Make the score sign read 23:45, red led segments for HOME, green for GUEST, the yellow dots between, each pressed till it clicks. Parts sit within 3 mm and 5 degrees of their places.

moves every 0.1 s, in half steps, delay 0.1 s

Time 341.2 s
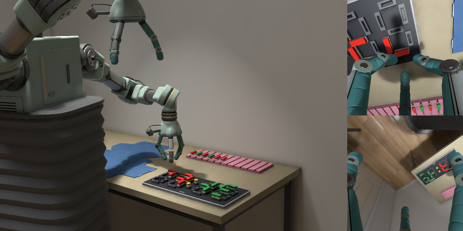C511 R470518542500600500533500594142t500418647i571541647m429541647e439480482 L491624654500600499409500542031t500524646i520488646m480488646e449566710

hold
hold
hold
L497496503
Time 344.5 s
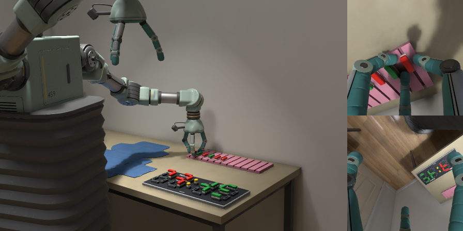C511 R471518541500600500533500594142t500418647i571541647m429541647e439480482 L516638720500600500423500564031t500524646i520488646m480488646e447568709

Lt500496500i496502500m504502500
Lt500496500i496502500m504502500
Lt500496500i496502500m504503500
Lt500496500i496503500m504503500
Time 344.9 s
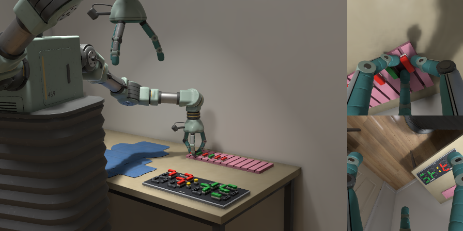C511 R471518541500600500533500594142t500418647i571541647m429541647e439480482 L516638720500600500423500564021t500519646i516491647m484491647e447568709

Lt500498500i496503500m504503500
Lt500501500i495503500m500500499
Li495503500
Li494504499m499500499
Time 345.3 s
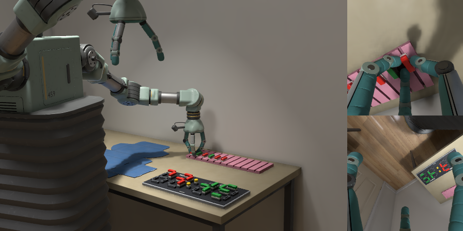C511 R471518541500600500533500594142t500418647i571541647m429541647e439480482 L516638720500600500423500564016t500519647i512492648m487492647e447568710

Li496503499
Lt500484493i481512487m518510490
Lt500470482i467520469m533519473
Lt500461471i461525453m539523458
